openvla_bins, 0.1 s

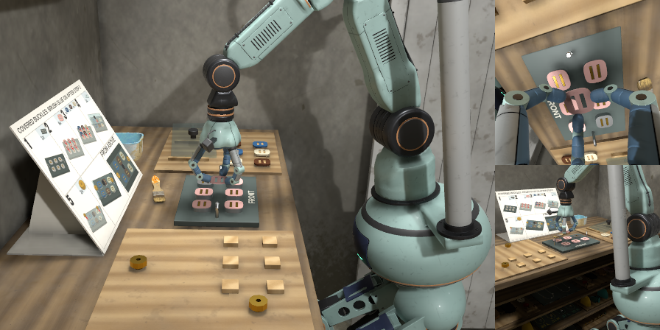R -64 36 1191, -3 94 35, -72 -26 65, 40, tips 0 -27 133, 25 15 133, -24 15 133. Base. Camera 539, 3 -93 -36

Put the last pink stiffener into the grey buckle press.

122 121 145 128 128 128 46 128 128 128 128 128 128 128 128 128 128 128 128
